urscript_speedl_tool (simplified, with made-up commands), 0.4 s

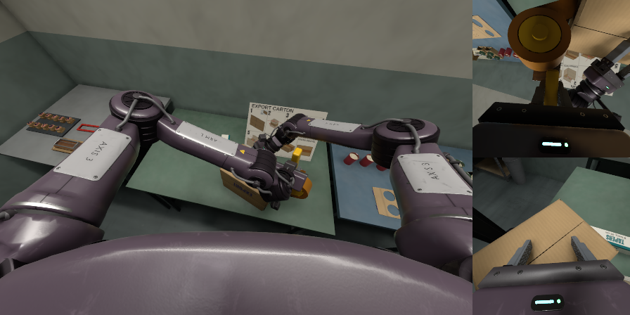R 60 638 371, -68 69 -26, -36 0 93, 80. L 209 507 278, 53 59 61, -81 17 56, 22. Base. Camera 847, 0 84 54, 100 0 0

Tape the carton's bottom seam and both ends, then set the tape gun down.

right: speedl(in_tool([0.000, 0.001, 0.001, 0.00, 0.00, 0.00]), a=5)
right: rq_move(69)
left: speedl(in_tool([-0.003, 0.002, -0.001, 0.00, 0.00, 0.00]), a=5)
left: rq_move(254)
set_base([0.000, 0.000, 0.000])
